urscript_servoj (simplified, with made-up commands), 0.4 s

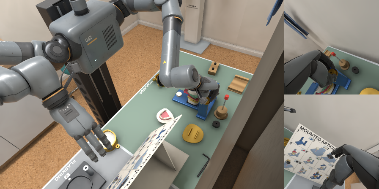R joints 44 131 -40 114 -67 53 -158, 469 -380 309, -1 0 -100, 98 -17 -1, 96, tips 17 -13 122, 29 106 123, 6 107 125, -18 107 121. L joints 106 23 -106 76 89 -93 135, 644 36 139, -1 5 -100, -40 -92 -4, 14, tips 18 -33 122, 25 -62 123, 6 -64 124, -13 -40 64. Torso joints 662. Base. Camera 789 -471 766, -47 47 -75, 80 59 -14
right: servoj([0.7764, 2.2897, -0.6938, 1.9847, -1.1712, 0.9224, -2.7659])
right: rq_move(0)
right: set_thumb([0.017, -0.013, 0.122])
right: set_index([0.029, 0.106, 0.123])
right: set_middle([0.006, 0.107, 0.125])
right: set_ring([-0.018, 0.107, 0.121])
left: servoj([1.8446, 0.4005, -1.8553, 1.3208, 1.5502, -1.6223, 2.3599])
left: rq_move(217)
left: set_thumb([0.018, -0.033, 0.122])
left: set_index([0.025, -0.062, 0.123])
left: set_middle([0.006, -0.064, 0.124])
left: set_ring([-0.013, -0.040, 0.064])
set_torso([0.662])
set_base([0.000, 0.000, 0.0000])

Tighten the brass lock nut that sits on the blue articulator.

right: servoj([0.7768, 2.2906, -0.6915, 1.9855, -1.1717, 0.9242, -2.7643])
left: servoj([1.8896, 0.7308, -1.9483, 1.7812, 1.1498, -1.1293, 1.8998])
left: rq_move(255)
left: set_thumb([0.022, -0.068, 0.104])
left: set_index([0.024, -0.046, 0.116])
left: set_middle([0.006, -0.044, 0.114])
left: set_ring([-0.013, -0.040, 0.059])
set_base([0.000, 0.000, 0.0003])
